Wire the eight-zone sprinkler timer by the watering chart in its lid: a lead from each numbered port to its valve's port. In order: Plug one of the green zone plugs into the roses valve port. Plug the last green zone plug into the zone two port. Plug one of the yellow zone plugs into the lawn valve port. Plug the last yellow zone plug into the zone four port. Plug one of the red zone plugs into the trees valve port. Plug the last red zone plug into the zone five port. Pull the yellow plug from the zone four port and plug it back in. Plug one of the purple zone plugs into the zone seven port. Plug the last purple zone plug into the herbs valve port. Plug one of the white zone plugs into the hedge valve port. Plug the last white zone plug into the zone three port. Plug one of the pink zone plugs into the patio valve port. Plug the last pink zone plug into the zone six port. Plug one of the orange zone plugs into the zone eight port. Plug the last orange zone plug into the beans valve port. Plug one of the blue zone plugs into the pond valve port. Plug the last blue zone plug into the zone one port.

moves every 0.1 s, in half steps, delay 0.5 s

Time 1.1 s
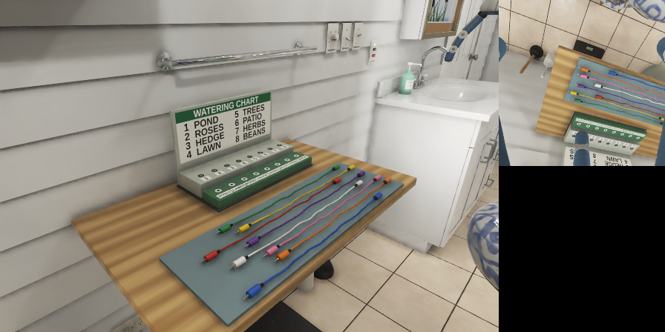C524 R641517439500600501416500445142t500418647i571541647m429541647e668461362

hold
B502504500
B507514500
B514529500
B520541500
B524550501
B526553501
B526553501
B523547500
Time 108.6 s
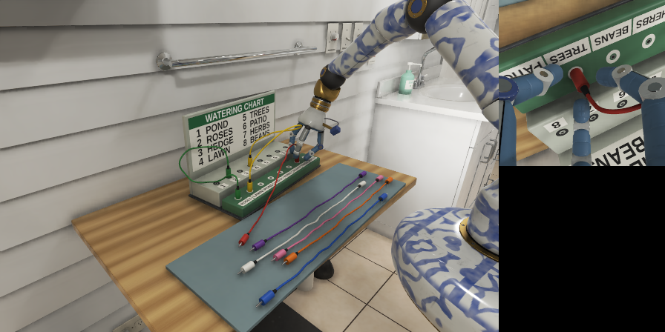C524 R541591481464593492407463492038t500469648i521512647m478512647e593492422

R465500424466546488500t500506500i496498500m504497500
R454508425464550488500t500504499i495497498m505497498
R449510426465550486500t500502500i498499500m502499500
R447510425467550485500
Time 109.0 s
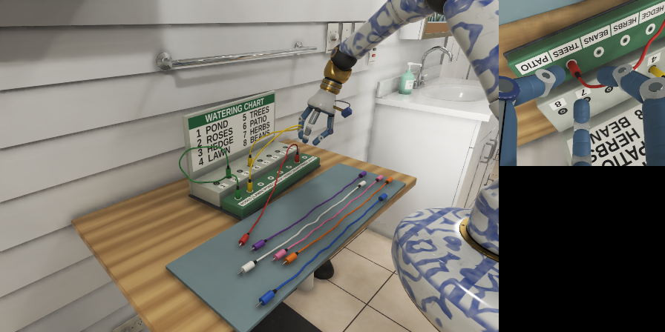C524 R548577476464593491407463496034t500474647i521512647m478512647e598482414

R447510425468550483500e462498476
R449510426468550483500
R449510426466548482500
R449510426467548480500
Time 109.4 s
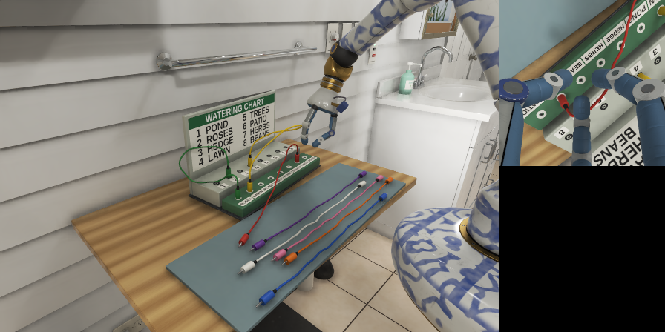C524 R543575460465592482409472532021t500482647i516509646m483509646e595478407

R449510426467548478500
R449512426469548479500
R449512426470548477500
R449510426469546474500
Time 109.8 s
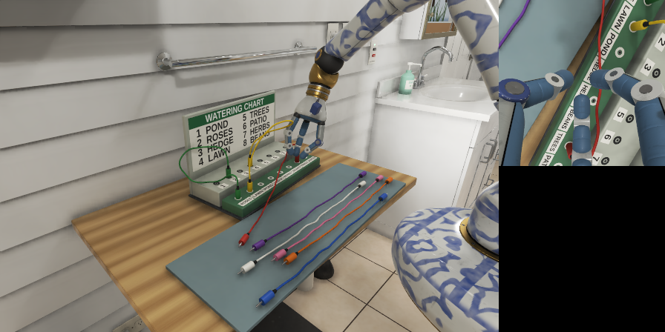C524 R533577445468591473426494566020t500482647i515509647m484509647e588477402

R447510427469546473500
R447510427469546473500
R451514428470546471500
R455518434472546471500
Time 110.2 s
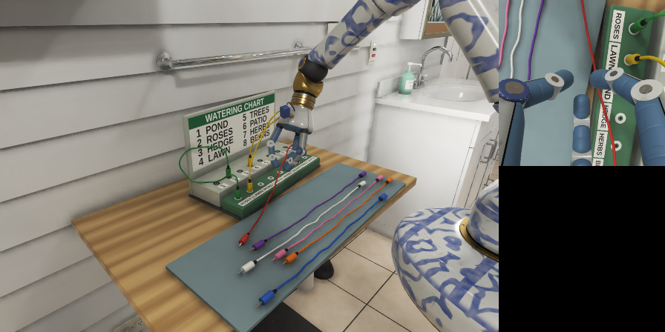C524 R522580429470588463454521586020t500482647i515509647m484509647e582478399

R467536453472544471500
R480550472474540472500
R492540491483524482500
R499516497
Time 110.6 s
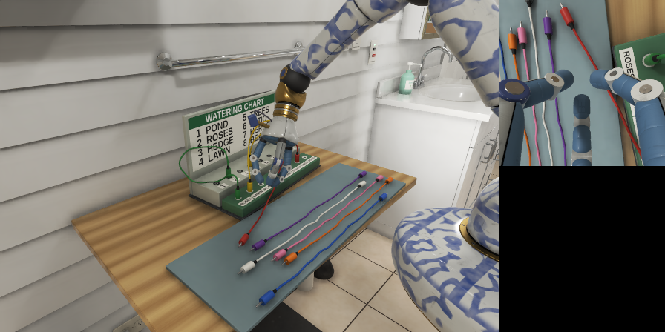C524 R511582413473584453490546588020t500482647i515509647m484509647e574481395

R500500500500502500500
R500498500
hold
R499502497
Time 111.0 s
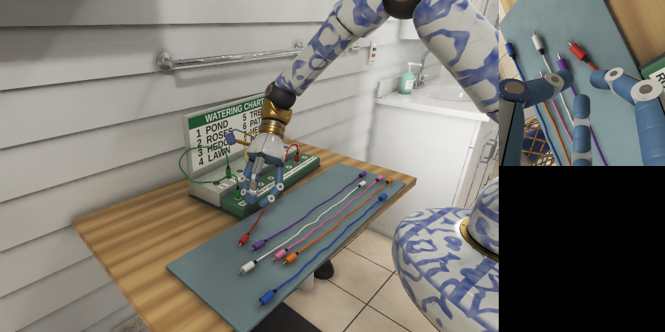C524 R503590402475579444531561573020t500482647i515509647m484509647e565488396

R491514478
R481528457
R476534445500498500500
R478536448
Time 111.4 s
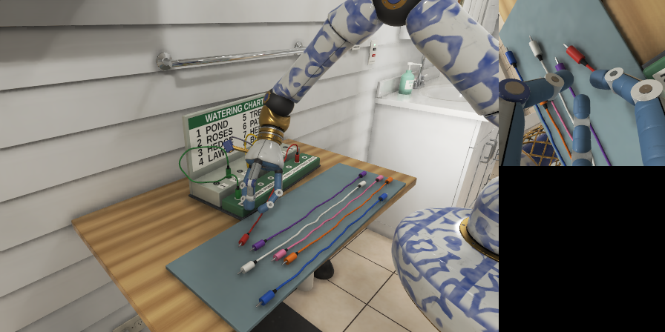C524 R503591402474579444533561572020t500482647i515509647m484509647e565488396

R483534463e476518490
R492530480e480518495
R496522492
R500512500
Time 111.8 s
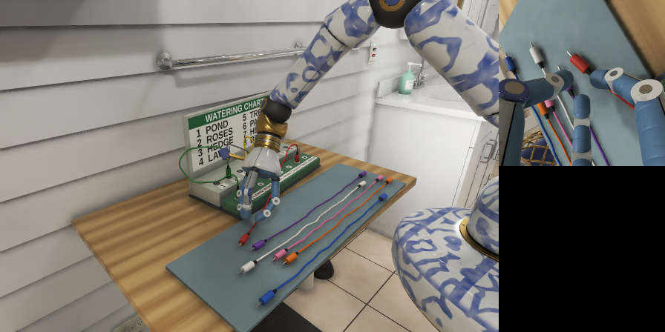C524 R501595396475579444532561572020t500482647i515509647m484509647e564489395

hold
hold
hold
Ri501503501m501502501
